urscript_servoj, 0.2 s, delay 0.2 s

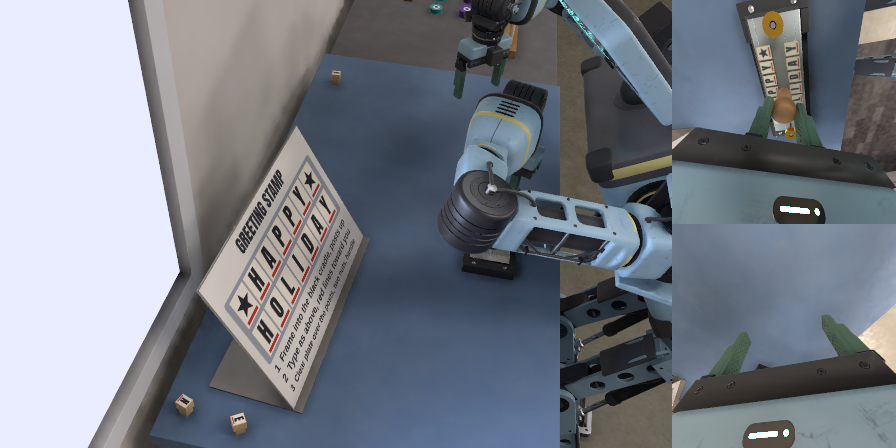R joints 129 66 -80 125 -77 102 108, 404 -296 132, 0 1 -100, -73 -69 -1, 100. L joints 135 20 -87 126 105 -89 -6, 330 36 111, 0 0 -100, -92 38 0, 30. Torso joints 348. Base. Camera 441 1144 1033, 14 -71 -69, -98 -21 2
servoj([2.2591, 1.1557, -1.3931, 2.1869, -1.3363, 1.7786, 1.8775]) # right
rq_move(24) # right
servoj([2.3536, 0.3547, -1.5123, 2.2047, 1.8305, -1.5525, -0.1076]) # left
rq_move(185) # left
set_torso([0.348])
set_base([0.000, 0.000, 0.0000])

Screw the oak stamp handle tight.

servoj([2.2617, 1.1547, -1.3916, 2.1861, -1.3342, 1.7807, 1.8782]) # right
servoj([2.2769, 0.3499, -1.4399, 2.2036, 1.8002, -1.6280, -1.0447]) # left
rq_move(211) # left
set_torso([0.347])
set_base([0.000, 0.000, -0.0001])
